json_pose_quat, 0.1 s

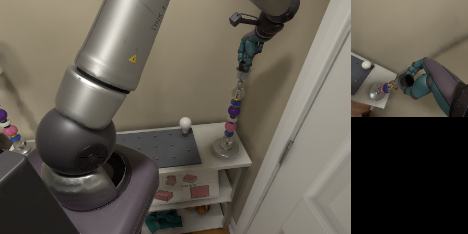R 603 -248 445, 0 0 -100, 95 32 0, 29, tips 15 24 124, 24 67 125, 6 68 125, -10 43 56, -22 41 51. Base. Camera -117 -219 765, 74 23 -64, 30 -95 0
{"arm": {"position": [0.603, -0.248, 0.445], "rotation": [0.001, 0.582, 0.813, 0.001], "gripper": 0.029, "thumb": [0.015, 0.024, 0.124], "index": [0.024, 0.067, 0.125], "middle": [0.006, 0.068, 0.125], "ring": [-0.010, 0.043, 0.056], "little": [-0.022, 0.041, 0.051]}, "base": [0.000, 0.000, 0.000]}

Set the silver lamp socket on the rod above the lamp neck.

{"arm": {"position": [0.602, -0.247, 0.439], "gripper": 0.014, "thumb": [0.016, 0.044, 0.119], "index": [0.022, 0.057, 0.122], "middle": [0.006, 0.059, 0.122], "little": [-0.021, 0.041, 0.051]}}
